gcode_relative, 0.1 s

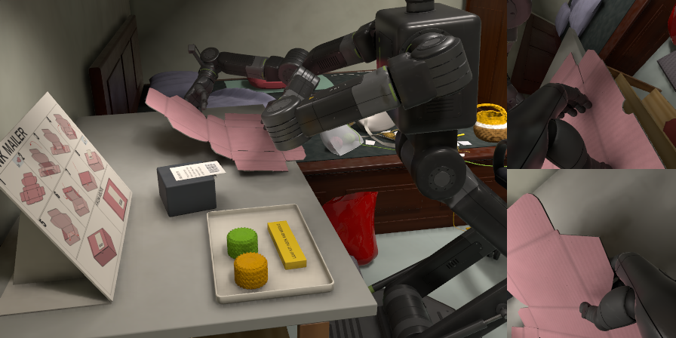R 593 -319 880, -35 88 -32, 80 10 -59, 21, tips 15 36 124, 21 74 125, 4 70 125, -12 63 122, -27 61 109. L 354 -243 816, 35 4 -94, -18 98 -3, 84, tips 12 4 124, 19 -95 125, 4 -96 125, -12 -97 122, -28 -97 106. Base. Camera 354 1215 1333, 5 -92 -40, -100 -4 -3

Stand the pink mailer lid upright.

T1 G91 G1 X-0.4 Y-0.2 Z-0.5 A-0.4 B-0.8 C0.9 S19.9
T1 M100 (thumb) 0.1 1.0 0.0
T1 M100 (little) 0.0 -1.6 0.0
T2 G91 G1 X0.0 Y0.0 Z0.0 A0.0 B0.0 C0.0 S81.9
